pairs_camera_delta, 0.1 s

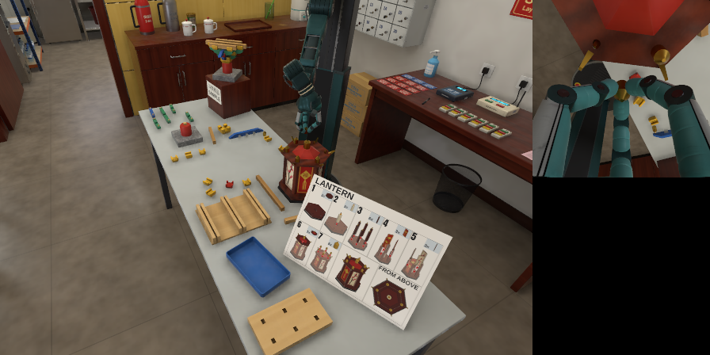R 164 -200 1308, -1 77 64, -91 -27 31, 11, tips 0 -13 151, 12 7 151, -13 7 151. Base. Camera 896, 2 -78 -62

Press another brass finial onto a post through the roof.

position x=+27 y=+20 z=-25 rotation rx=+0.5 ry=-5.0 rz=-3.6 grip=-11 thumb thumb_x=+0 thumb_y=+18 thumb_z=-11 index index_x=-25 index_y=-13 index_z=-17 middle middle_x=+25 middle_y=-16 middle_z=-20 | base forward=+0 left=+0 turn_left=+0.0
